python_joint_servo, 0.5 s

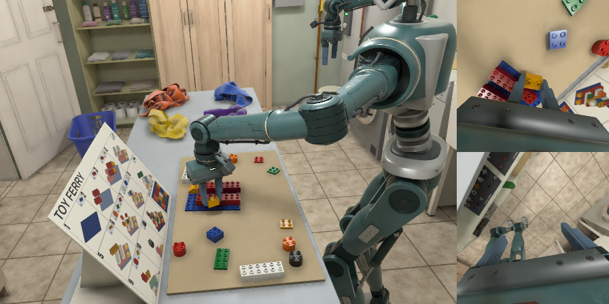R joints -13 117 19 123 -65 80 -142, 346 -333 249, 0 0 -100, 0 -100 0, 110. L joints 86 86 -101 91 -90 75 -29, 382 531 69, 1 -1 -100, 55 84 0, 31. Torso joints 436. Base. Camera -108 1189 644, 48 -74 -47, -85 -52 -5
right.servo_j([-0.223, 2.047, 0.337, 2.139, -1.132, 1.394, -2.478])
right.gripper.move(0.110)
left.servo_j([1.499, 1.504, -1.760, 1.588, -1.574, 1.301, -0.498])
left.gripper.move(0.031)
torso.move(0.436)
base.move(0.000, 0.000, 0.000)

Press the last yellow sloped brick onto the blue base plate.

left.servo_j([1.612, 1.405, -1.876, 1.490, -1.530, 1.296, -0.124])
left.gripper.move(0.021)
